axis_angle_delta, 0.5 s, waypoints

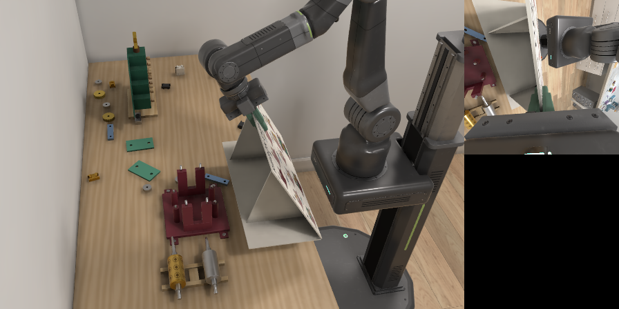R 392 55 309, -49 14 -86, -87 0 50, 3. Base. Camera 655 1004 1097, -14 -73 -67, -98 18 2

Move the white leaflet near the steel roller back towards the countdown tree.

position: -0.4 -8.1 0.3; rotation: -0.39 0.92 0.08 0.6; gripper: 0.0
base: 0.0 0.0 0.0
